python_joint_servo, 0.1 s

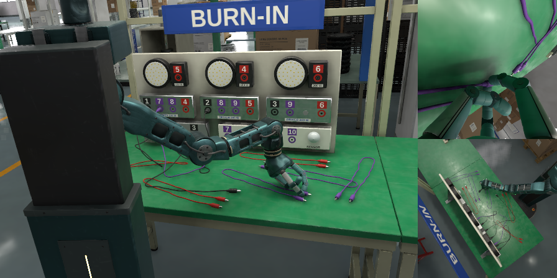R joints 60 43 55 -5 -96 62, 282 -550 7, -38 -60 -71, -38 -60 71, 20, tips 0 30 106, 10 6 148, -12 7 149. Torso joints 605. Base. Camera -819 -360 676, 92 9 -39, 7 -100 -7
arm.servo_j([1.046, 0.758, 0.966, -0.079, -1.681, 1.076])
arm.gripper.move(0.020)
arm.move_thumb(0.000, 0.030, 0.106)
arm.move_index(0.010, 0.006, 0.148)
arm.move_middle(-0.012, 0.007, 0.149)
torso.move(0.605)
base.move(0.000, 0.000, 0.000)

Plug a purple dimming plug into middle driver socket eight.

arm.servo_j([1.046, 0.759, 0.962, -0.078, -1.679, 1.076])
arm.gripper.move(0.018)
arm.move_index(-0.010, -0.006, 0.133)
arm.move_middle(0.009, -0.005, 0.134)
